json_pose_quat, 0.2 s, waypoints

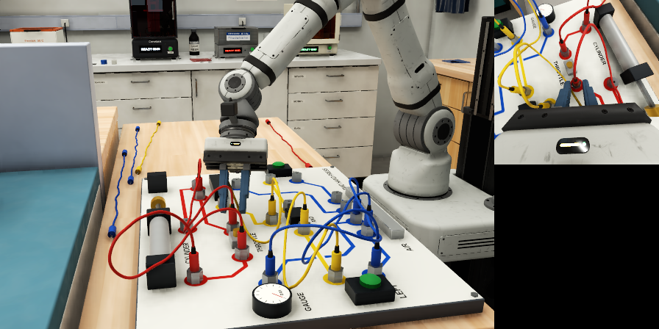R 576 286 66, 17 61 -77, 96 -27 0, 22. Base. Camera 701 1074 402, -18 -93 -31, -98 19 0
{"arm": {"position": [0.576, 0.286, 0.066], "rotation": [0.204, -0.750, -0.568, -0.271], "gripper": 0.022}, "base": [0.000, 0.000, 0.000]}

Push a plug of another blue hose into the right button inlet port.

{"arm": {"position": [0.572, 0.273, 0.090], "rotation": [0.208, -0.759, -0.560, -0.261]}}
